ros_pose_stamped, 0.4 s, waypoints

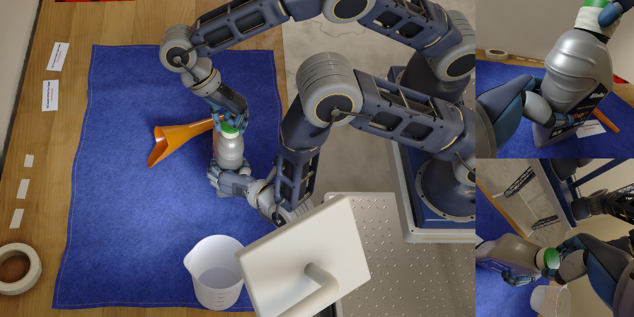R 684 24 240, 3 24 -97, -99 14 1, 19, tips 10 20 103, 11 64 105, 5 38 52, -9 37 46. L 680 27 108, 10 -90 -43, -99 -11 0, 53, tips 12 -7 105, 17 -73 105, 4 -73 105, -10 -73 102. Camera 732 769 1250, -5 -55 -83, -100 2 5
right_pose: {position: {x: 0.6840, y: 0.0243, z: 0.2402}, orientation: {x: -0.649, y: 0.751, z: 0.082, w: 0.091}}
right_gripper: {position: 0.0189}
right_thumb: {thumb_x: 0.0096, thumb_y: 0.0196, thumb_z: 0.1035}
right_index: {index_x: 0.0114, index_y: 0.0644, index_z: 0.1050}
right_middle: {middle_x: 0.0054, middle_y: 0.0379, middle_z: 0.0522}
right_ring: {ring_x: -0.0087, ring_y: 0.0366, ring_z: 0.0464}
left_pose: {position: {x: 0.6798, y: 0.0275, z: 0.1076}, orientation: {x: 0.629, y: -0.563, z: 0.399, w: 0.357}}
left_gripper: {position: 0.0532}
left_thumb: {thumb_x: 0.0125, thumb_y: -0.0072, thumb_z: 0.1047}
left_index: {index_x: 0.0171, index_y: -0.0727, index_z: 0.1054}
left_middle: {middle_x: 0.0039, middle_y: -0.0732, middle_z: 0.1051}
left_ring: {ring_x: -0.0104, ring_y: -0.0735, ring_z: 0.1020}

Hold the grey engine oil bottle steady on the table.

right_pose: {position: {x: 0.6856, y: 0.0224, z: 0.2384}, orientation: {x: -0.673, y: 0.739, z: -0.001, w: 0.000}}
right_gripper: {position: 0.0041}
right_thumb: {thumb_x: 0.0171, thumb_y: 0.0487, thumb_z: 0.0924}
right_index: {index_x: 0.0182, index_y: 0.0257, index_z: 0.0897}
right_middle: {middle_x: 0.0054, middle_y: 0.0379, middle_z: 0.0523}
right_ring: {ring_x: -0.0087, ring_y: 0.0366, ring_z: 0.0463}
left_pose: {position: {x: 0.6791, y: 0.0287, z: 0.1068}, orientation: {x: 0.630, y: -0.562, z: 0.397, w: 0.359}}
left_gripper: {position: 0.0383}
left_thumb: {thumb_x: 0.0169, thumb_y: -0.0597, thumb_z: 0.0828}
left_index: {index_x: 0.0166, index_y: -0.0404, index_z: 0.0984}
left_middle: {middle_x: 0.0044, middle_y: -0.0556, middle_z: 0.1018}
left_ring: {ring_x: -0.0105, ring_y: -0.0650, ring_z: 0.1021}
